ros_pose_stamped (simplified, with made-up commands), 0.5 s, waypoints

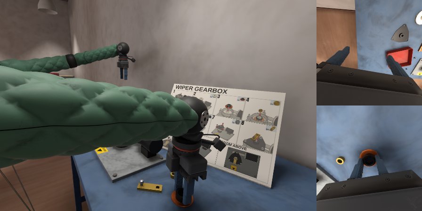R 735 -627 878, 0 0 -100, -9 -100 0, 35. L 809 274 1124, 0 0 -100, 0 -100 0, 110. Camera 518 -903 1183, 44 87 -22, 90 -44 3
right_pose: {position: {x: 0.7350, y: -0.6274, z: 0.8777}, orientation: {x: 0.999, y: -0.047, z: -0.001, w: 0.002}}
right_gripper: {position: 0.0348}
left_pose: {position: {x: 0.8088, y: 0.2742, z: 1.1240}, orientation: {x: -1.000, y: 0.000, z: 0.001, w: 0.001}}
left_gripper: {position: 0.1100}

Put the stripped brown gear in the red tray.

right_pose: {position: {x: 0.7361, y: -0.6264, z: 0.8882}, orientation: {x: 0.999, y: -0.047, z: 0.000, w: 0.002}}
right_gripper: {position: 0.0488}
left_pose: {position: {x: 0.8082, y: 0.2752, z: 1.1242}, orientation: {x: -1.000, y: 0.000, z: 0.001, w: 0.001}}
